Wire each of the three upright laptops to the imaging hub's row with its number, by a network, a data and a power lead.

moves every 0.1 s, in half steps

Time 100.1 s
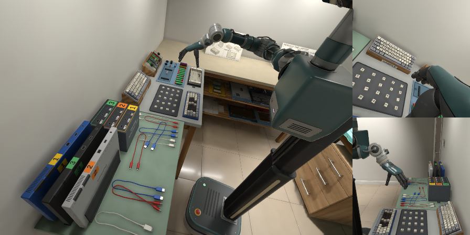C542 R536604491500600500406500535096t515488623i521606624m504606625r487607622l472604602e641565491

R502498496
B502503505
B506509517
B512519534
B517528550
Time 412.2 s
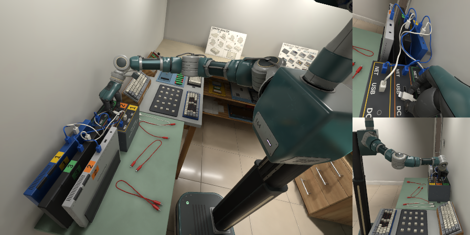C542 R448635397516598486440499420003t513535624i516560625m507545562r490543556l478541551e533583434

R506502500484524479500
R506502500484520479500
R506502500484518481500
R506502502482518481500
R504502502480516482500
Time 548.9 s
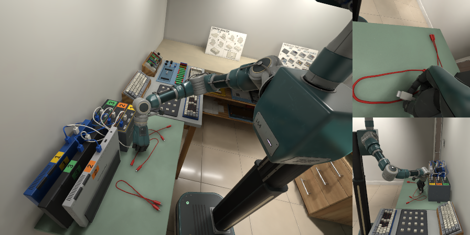C542 R482672375479597508536515408006t515532624i515562625m507544574r490540566l478539559e549605432

Rt500501500i500499500
Rt501505498i501495498m499499499r500500499
Rt501511496i502489496m500500497r500500497l501500497
Rt502518494i503483494
R502498498m500500497r500500497
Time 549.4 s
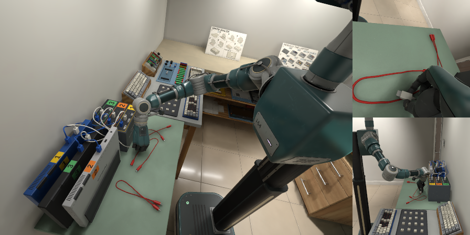C542 R482672375479597508536515408002t515535624i516560625m507544572r490540564l479539557e549605432

Ri503483494m500500497r500500497l501501498e496494504
Rm500500497l501501498
Rm500500497r500500497l500501498
hold
Rm500500497r500501497l500500498
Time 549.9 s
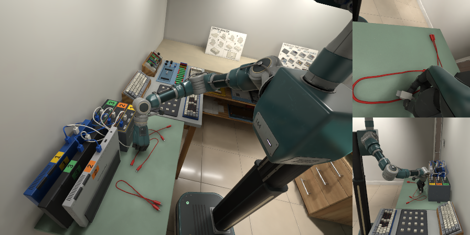C542 R482672375479597508536515408002t515535624i517560625m507544567r490540560l479540554e548605432

R502494498
R504482496498500504500m500500497r500501498l500501498
R505466492496500506500
R511454487493502511500
R512444481491504517500m500501499r500501499l500501499
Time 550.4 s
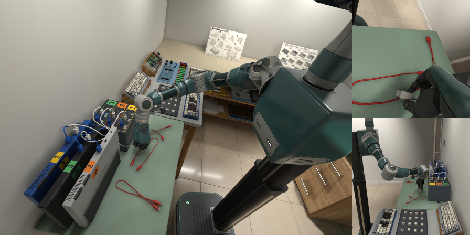C542 R482666374475597506535514407002t515535624i517560625m507544564r490541557l478541552e550603435

R514432473490506523500
R513420467488508527500
R511412461486508529500
R507408457486510529500
R500406456486512529500
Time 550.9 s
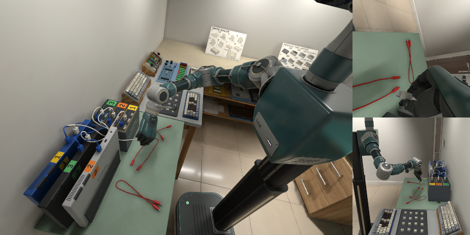C542 R484645365452588498525512404002t515535624i517560625m507545563r490542556l478542551e558598443

R496408456486514529500
R490410457488514527500
R482410455490516527500
R474414454490516529500
R468422456490518531500
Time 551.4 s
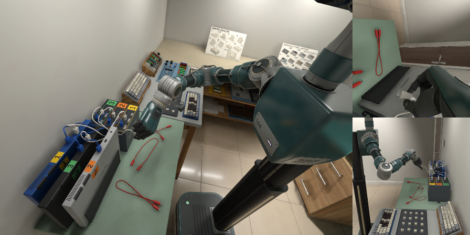C542 R479621354432573498509506401002t515535624i517560625m507545563r490542556l478542551e556599442

R463432461490518531500
R457442463492518531500
R455458468494516531500
R454472474495516533500
R454486480495516533500
